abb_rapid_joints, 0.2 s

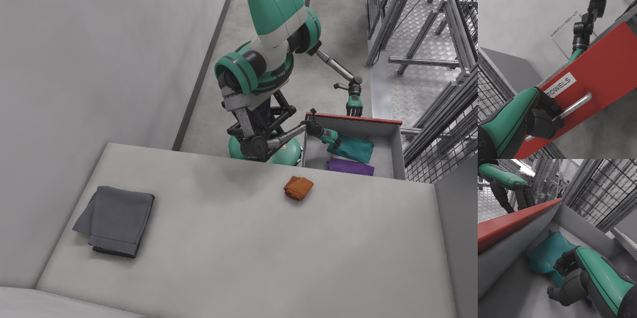R joints 58 24 -97 101 6 -47 72, 409 104 710, 9 18 -98, 80 57 18, 33, tips 15 23 124, 21 70 125, 4 71 125, -13 71 121, -28 73 109. L joints -14 38 7 88 125 -60 -105, 395 281 721, 37 -52 -77, -44 63 -64, 0, tips 16 -39 124, 22 -52 125, 4 -50 125, -13 -54 122, -29 -54 110. Torso joints 239. Base. Camera 709 -722 1950, -40 29 -87, 68 72 -8
T_ROB_R: MoveAbsJ [57.7,24.0,-96.5,100.6,5.6,-46.7,71.9], vmax, fine, tool0;
T_ROB_R: g_MoveTo 32.9;
T_ROB_R: Set_thumb [14.8,22.7,124.3];
T_ROB_R: Set_index [20.8,70.4,125.3];
T_ROB_R: Set_middle [4.4,70.8,125.4];
T_ROB_R: Set_ring [-12.7,70.6,121.2];
T_ROB_R: Set_little [-27.6,72.7,108.9];
T_ROB_L: MoveAbsJ [-14.0,37.7,6.6,87.8,125.4,-59.5,-104.8], vmax, fine, tool0;
T_ROB_L: g_MoveTo 0.0;
T_ROB_L: Set_thumb [15.5,-39.4,123.5];
T_ROB_L: Set_index [21.8,-51.9,124.7];
T_ROB_L: Set_middle [4.4,-50.5,124.7];
T_ROB_L: Set_ring [-13.3,-53.7,121.6];
T_ROB_L: Set_little [-28.6,-54.1,109.7];
Set_torso [239.4];
Set_base [0.0,0.0,0.0];

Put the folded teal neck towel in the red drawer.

T_ROB_R: MoveAbsJ [58.0,24.7,-96.7,101.8,6.8,-47.4,71.4], vmax, fine, tool0;
T_ROB_R: Set_thumb [14.9,22.7,124.3];
T_ROB_R: Set_index [20.8,70.5,125.8];
T_ROB_R: Set_middle [4.4,70.7,125.3];
T_ROB_R: Set_ring [-12.6,70.6,121.2];
T_ROB_R: Set_little [-27.5,72.8,108.9];
T_ROB_L: MoveAbsJ [-14.2,38.0,6.8,88.2,125.8,-59.2,-103.6], vmax, fine, tool0;
T_ROB_L: g_MoveTo 0.1;
T_ROB_L: Set_thumb [17.3,-74.6,104.5];
T_ROB_L: Set_index [20.1,-39.5,119.3];
T_ROB_L: Set_middle [4.5,-49.4,123.7];
T_ROB_L: Set_ring [-12.6,-52.4,121.3];
T_ROB_L: Set_little [-26.6,-46.4,106.9];
Set_base [0.0,0.1,0.0];
